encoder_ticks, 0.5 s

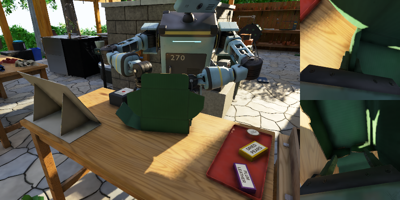R joints 102 38 -86 94 80 -86 -36, 526 -195 84, 0 0 -100, 100 3 0, 81. L joints 97 17 -96 94 46 -78 86, 541 35 28, 44 2 -90, 3 -100 -1, 9. Torso joints 424. Base. Camera 1334 -3 511, -89 -18 -42, -19 98 -1
3206,2480,1066,3118,2956,1067,1641,81,3155,2243,951,3120,2572,1164,3028,9,424,0,0,2048

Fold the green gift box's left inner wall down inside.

3195,2477,1060,3106,2946,1083,1634,80,3134,2240,945,3102,2542,1191,3031,7,423,0,0,2048
